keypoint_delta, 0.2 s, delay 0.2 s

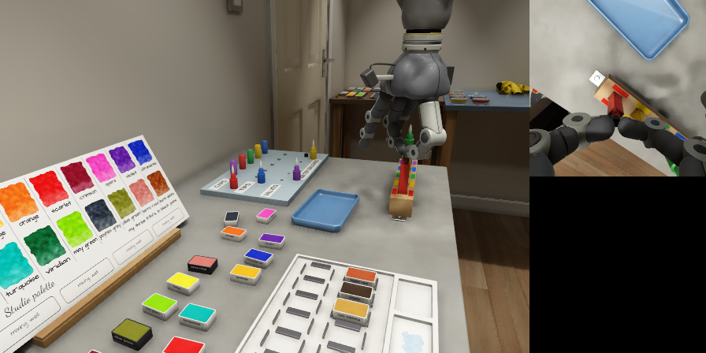R 249 192 625, -3 100 3, -22 -3 98, 3, tips 0 -16 158, 30 100 174, 0 10 160, -30 100 173. Base. Camera 302, -1 34 94, 100 4 0

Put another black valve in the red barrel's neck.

R500500500501500496499500504t500499500i500500500m500501500r500500500 B500500500
